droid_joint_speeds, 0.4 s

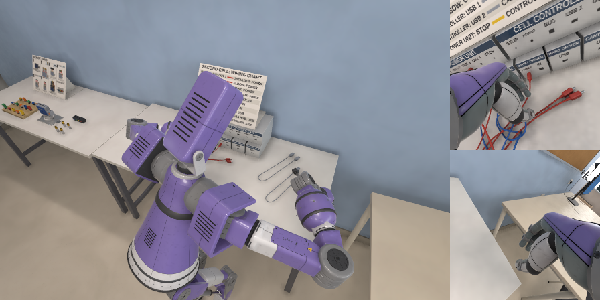R joints 82 71 -68 127 41 -88 94, 467 -305 193, 7 6 -100, 78 -62 2, 25, tips 15 27 124, 24 67 125, 7 66 125, -10 41 66. L joints 53 75 -58 120 26 -66 93, 449 347 81, 8 -9 -99, -83 -56 -2, 25, tips 15 -27 125, 24 -67 125, 6 -67 125, -10 -40 66. Torso joints 468. Base. Camera -225 -495 1113, 49 53 -69, 71 -70 -3

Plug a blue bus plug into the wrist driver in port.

[0.01, -0.02, 0.00, 0.00, 0.00, -0.02, 0.00, 0.73, 0.000, 0.000, 0.000, 0.000, 0.000, 0.000, 0.000, 0.000, 0.000, 0.000, 0.000, 0.000, 0.00, 0.00, 0.00, -0.02, 0.01, 0.02, -0.01, 0.74, 0.000, 0.000, 0.000, 0.000, 0.000, 0.000, 0.000, 0.000, 0.000, 0.000, 0.000, 0.000, 0.000, -0.019, -0.112, 0.352]
